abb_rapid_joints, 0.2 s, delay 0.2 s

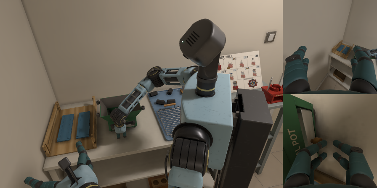R joints 75 27 -107 85 -122 80 129, 511 -185 32, 19 -36 -91, -45 80 -40, 13, tips 19 -14 131, 19 15 131, -19 15 131, -19 -15 131. L joints -1 41 68 132 -80 89 -98, 368 395 489, 88 -43 -21, -43 -90 7, 112, tips 19 66 131, 19 -66 131, -19 -66 131, -19 66 131. Torso joints 802. Base. Camera 53 622 897, 30 -79 -54, -95 -32 -6
T_ROB_R: MoveAbsJ [74.8,27.3,-106.8,84.8,-122.5,79.9,128.9], vmax, fine, tool0;
T_ROB_R: g_MoveTo 13.1;
T_ROB_R: Set_thumb [18.7,-14.1,130.6];
T_ROB_R: Set_index [18.6,15.3,130.6];
T_ROB_R: Set_middle [-18.6,15.5,130.6];
T_ROB_R: Set_ring [-18.6,-15.4,130.9];
T_ROB_L: MoveAbsJ [-0.6,41.0,68.3,132.0,-80.5,89.2,-97.8], vmax, fine, tool0;
T_ROB_L: g_MoveTo 111.7;
T_ROB_L: Set_thumb [18.6,66.1,131.0];
T_ROB_L: Set_index [18.6,-66.1,131.0];
T_ROB_L: Set_middle [-18.6,-66.1,131.0];
T_ROB_L: Set_ring [-18.6,66.2,131.0];
Set_torso [802.2];
Set_base [0.0,0.0,0.0];

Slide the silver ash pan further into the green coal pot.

T_ROB_R: MoveAbsJ [75.3,26.7,-106.4,86.5,-122.2,81.6,130.3], vmax, fine, tool0;
T_ROB_R: g_MoveTo 17.6;
T_ROB_R: Set_thumb [18.7,-18.1,131.6];
T_ROB_R: Set_index [18.6,16.0,130.6];
T_ROB_R: Set_middle [-18.6,15.6,130.5];
T_ROB_R: Set_ring [-18.6,-16.1,131.0];
T_ROB_L: MoveAbsJ [-0.6,41.0,68.4,132.0,-80.4,89.2,-97.8], vmax, fine, tool0;
